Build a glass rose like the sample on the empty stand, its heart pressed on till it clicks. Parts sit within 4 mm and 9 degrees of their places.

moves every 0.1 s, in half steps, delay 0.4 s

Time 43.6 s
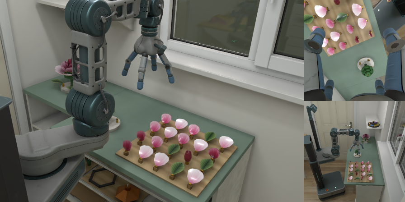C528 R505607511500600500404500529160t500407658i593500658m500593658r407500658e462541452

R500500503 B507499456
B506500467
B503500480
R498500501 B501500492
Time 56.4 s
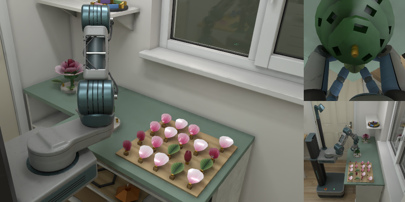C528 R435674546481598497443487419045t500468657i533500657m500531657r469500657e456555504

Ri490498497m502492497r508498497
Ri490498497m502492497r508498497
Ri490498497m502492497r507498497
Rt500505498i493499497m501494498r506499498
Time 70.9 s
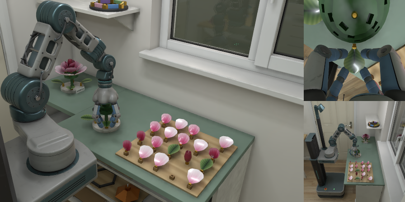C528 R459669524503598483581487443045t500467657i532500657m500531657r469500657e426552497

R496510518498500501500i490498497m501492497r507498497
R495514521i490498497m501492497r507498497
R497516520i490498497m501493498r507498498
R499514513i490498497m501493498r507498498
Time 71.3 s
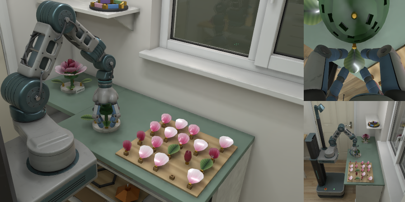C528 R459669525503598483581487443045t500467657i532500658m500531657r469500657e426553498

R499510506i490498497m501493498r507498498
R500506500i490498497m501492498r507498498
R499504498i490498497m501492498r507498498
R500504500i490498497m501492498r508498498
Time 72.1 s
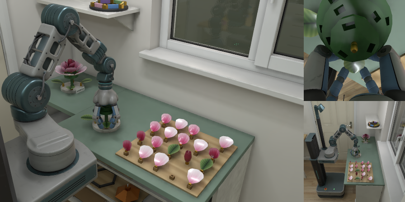C528 R458673529503598482581487443045t500468657i532500658m500531658r469500657e427556502

R500504500i490498497m501493497r507498498
R500510500i490498497m501493497r507498498
R500510500503500500500i490498497m501493498r507498498
R500508497506500501500i490498497m501493498r507498498
R500506497506500501500i490498497m501493498r507498498
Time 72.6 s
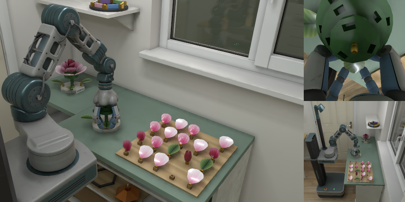C528 R458673529503598482581487443045t500467657i532500657m500531657r469500657e427556502

R502506499i490498497m501493498r507498498
R500502500503500500500i490498497m501493498r507498498
R500500500i490498497m501492498r507498498
Ri490498497m501492498r508498498
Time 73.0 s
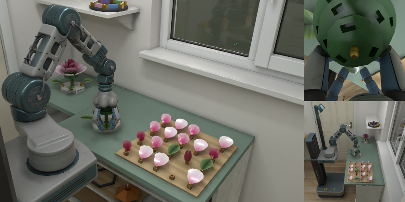C528 R458675529503599484581489443045t500468657i532500658m500531657r469500657e428556502

Ri490498497m501493498r507498498
Rt500505499i493498498m501494498r506498498
Rt500502499i498499499m500498499r502499499
Rt500499500i501500500m500501500r499500500
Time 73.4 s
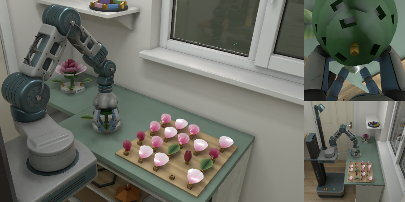C528 R458676529502599486581490443045t500468657i532500658m500531657r469500657e428556501

Rt500497500i503500500m500503500r497500500
Rt500496500i504500500m500504500r496500500
hold
Ri503500500m500503500r497500500
Ri501500500
R502498499
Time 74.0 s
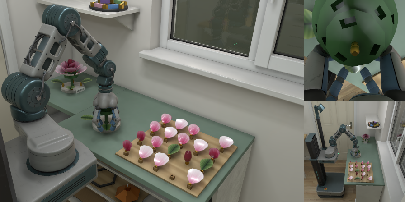C528 R458676529502599486581490443051t500465657i535500658m500534658r466500657e428556501

R500490497
R501476494
R500454490
R502432489
R503408490
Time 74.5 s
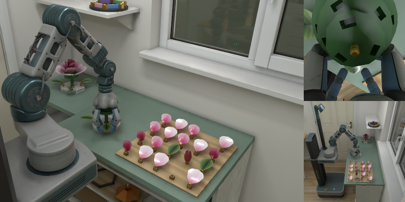C528 R459675529502599486581490443055t500463657i538500658m500537658r463500657e428556501

R503394490t500501500i497500500m500498500r502500500
R511402487i499500500m500499500r501500500
R523422484498496501500
R549452475498486501500
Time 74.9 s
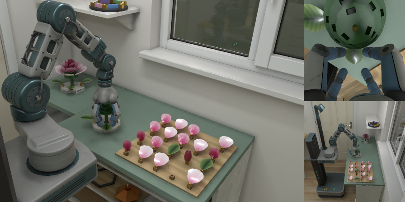C528 R459664527503599486581490443055t500463657i538500658m500537658r463500657e423549493

R574480462498474501500
R589498453498458501500e532502500
R596506451499444498500e536506502
R597510450499432498500e539502499
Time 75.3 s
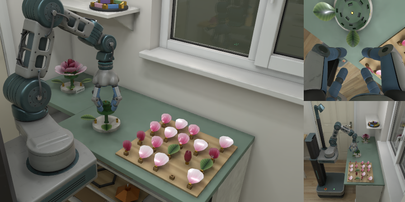C528 R462645524503599487583490445053t500464657i536500658m500536658r464500657e420544485

R599514449499424498500e542504497
R599516449500422500500
R596516449500422500500
R597516450502422499500
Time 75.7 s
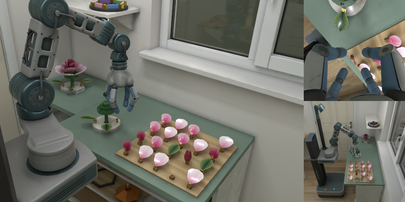C528 R481645514507599488597490476053t500464657i536500658m500536658r464500657e427545485

R597516450502420499500
R597516450499420498500
R597516450499422498500
R599516449502422499500
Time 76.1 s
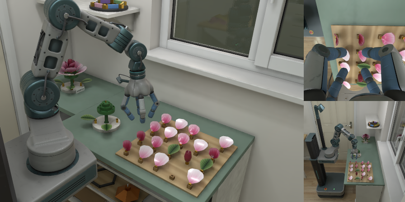C528 R502648503512599494594491532053t500464657i536500658m500536658r464500657e439546484

R598516447502422499500
R598518447500422500500
R597518450500424500500e592540474
R597518450502432499500
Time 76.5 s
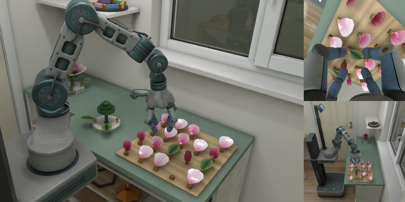C528 R523651493513599501561491579053t500464657i536500658m500536658r464500657e456549481

R594520452500444497500
R583530458500462497500
R564542469499478498500
R537540483499490498500
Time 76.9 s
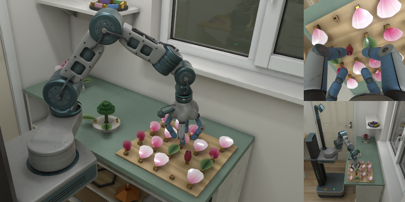C528 R544655482509599509509491599053t500464657i536500658m500536658r464500657e477557474

R514530495
R503516500500500497500
hold
hold
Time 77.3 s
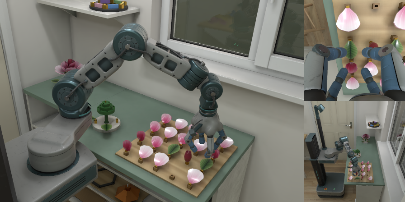C528 R559662473507599510484491598053t500464657i536500658m500536658r464500657e492565470

hold
R501510502
R501522502
R503536505501500502500
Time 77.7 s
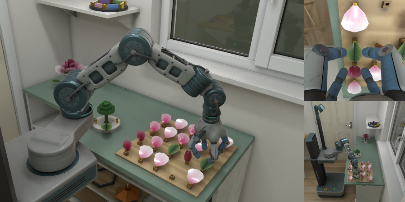C528 R560665473508599511483491598053t500464657i536500658m500536658r464500657e493565470

R502546506
R503544505
R501534504
R502522503
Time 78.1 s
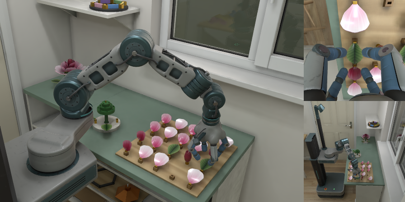C528 R561670474508599511483490598053t500464657i536500658m500536658r464500657e495568470

R501512502e497510502
hold
hold
R500502500
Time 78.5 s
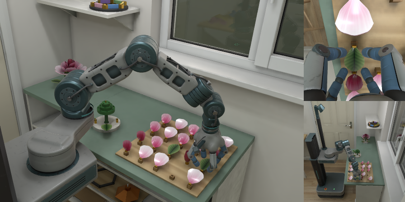C528 R561677475507599511483490598053t500464657i536500658m500536658r464500657e498571470

Rt500505500i494500500m500495500r505500500
hold
Rt500505500i494500500m500495500r505500500
Rt500499500i499500499m500495500r505500500
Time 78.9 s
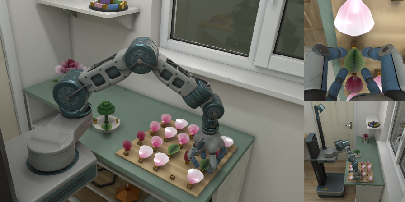C528 R561678475508599511483490598053t500464657i536500658m500536658r464500657e497572470

Rt500503499i494500498m500496499r503500499
Rt500506498i489500496m500492497r508500497
Rt500508497i487500496m500491496r509500496
Ri488500496
hold
Rt500506498m500491497
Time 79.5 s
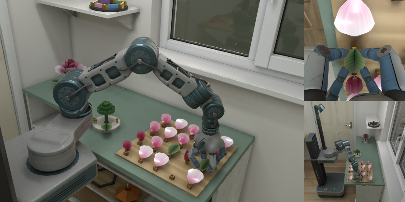C528 R561678475508599511483490598046t500467658i533500658m500532658r468500658e497572470

R500498500503500498500
R499494498507500495500
R499492498507500495500
R499490498505500497500
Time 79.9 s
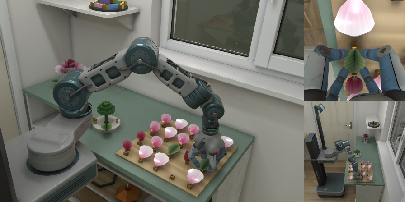C528 R561678475507599511483490598045t500468657i532500658m500531657r469500657e497572470

R499488498503500498500
R499482498
R500480500
R500482500
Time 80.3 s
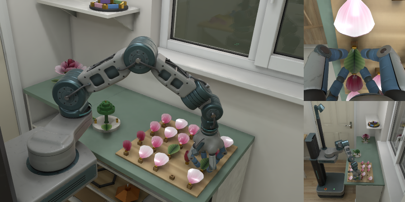C528 R561677474510598515483487598045t500468657i532500658m500531657r469500657e496571468

R500488500
hold
hold
hold
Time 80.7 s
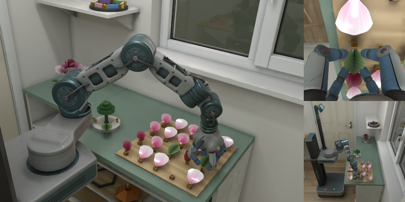C528 R561673474511598516483486598045t500468657i532500658m500531657r469500657e494569468

R500488500
R500476500
R498454501
R492438506
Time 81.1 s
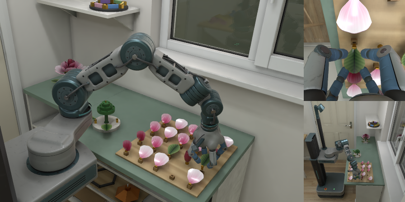C528 R561672474511598516483486598045t500468657i532500658m500531657r469500657e494569468

R477432519500504500500
R460440534500506500500
R437456553500508500500
R419472565501512502500
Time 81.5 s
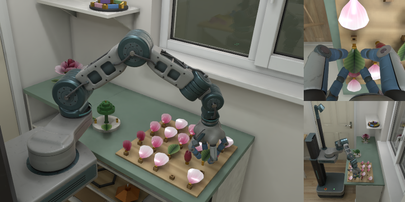C528 R560663475511598516483486598045t500468657i532500658m500531657r469500657e491564469

R407478576500516503500
R403480581500520503500
R402482583498524501500
R401482581498524501500e407478532
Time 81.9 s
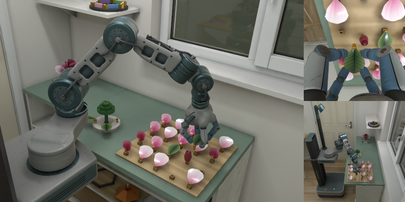C528 R548654485513598515490486598045t500468657i532500658m500531657r469500657e477556474

R401480581500526503500e410484525
R399480582500526503500i489499496m501491497r508499497
R402482583500526503500i489499496m501491497r508499497
R403482584500526503500i489499496m501491497r508499497
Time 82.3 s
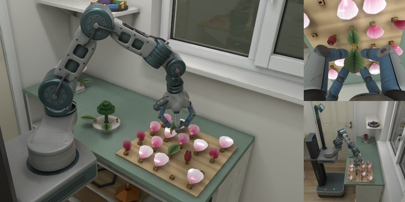C528 R527649503515598512506486599045t500468657i532500658m500531657r469500657e457549482

R405482588498526501500i489499496m501491497r508499497
R409484590500526500500i489499496m501491497r508499497
R418486595501526502500i489499496m501491497r508499497
R428490598500526503500i489499496m501491497r508499497
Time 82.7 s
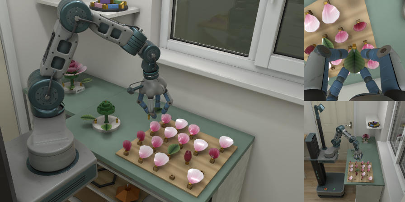C528 R506645520515598510526487596045t500468657i532500658m500531657r469500657e440546486

R443496592500522503500i489499496m501491497r508499497
R455508579501520502500i489499496m501491497r508499497
R470530554502516499500i489499496m501491497r508499497e495526538
R479556532500512500500i489499496m501491497r508499497
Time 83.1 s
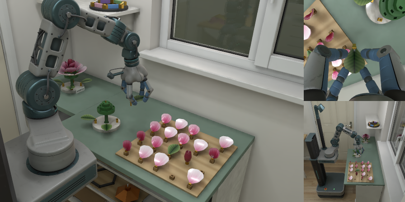C528 R489642540516598506544487589045t500468657i532500658m500531657r469500657e431547492

R488578514501508502500i489499496m501491497r508499498
R495590503503506500500i489499496m501491497r508499498
R497580500i489498496m501491497r508498497
R496560498i489498496m501491497r508498497
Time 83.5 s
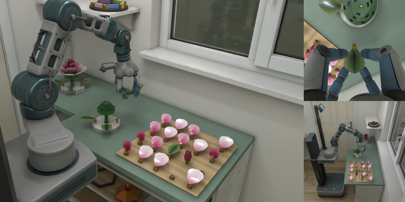C528 R482647552517599504554488583045t500468657i532500658m500531657r469500657e430550499

R499540498i489498496m501491497r508498497
R500528497i489498496m501491497r508498497
Ri489498496m501491497r508498497
R499504498i489498496m501491497r508498497
